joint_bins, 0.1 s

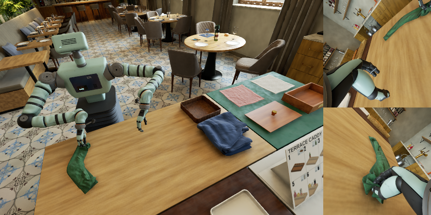R joints 67 37 -86 122 69 -125 161, 400 -78 18, 2 -1 -100, 96 -29 2, 0, tips 12 38 102, 18 49 105, 2 49 104. L joints 39 83 -32 111 95 -61 16, 500 332 154, 7 10 -99, -81 59 0, 48, tips 12 -9 105, 18 -70 105, 4 -70 105. Torso joints 242. Base. Camera 1218 313 853, -77 16 -62, 25 97 -6

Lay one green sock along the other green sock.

130 131 132 127 136 135 119 0 128 128 128 128 128 128 128 128 128 125 132 129 133 127 129 133 153 128 128 128 128 128 128 128 128 128 128 128 128 128
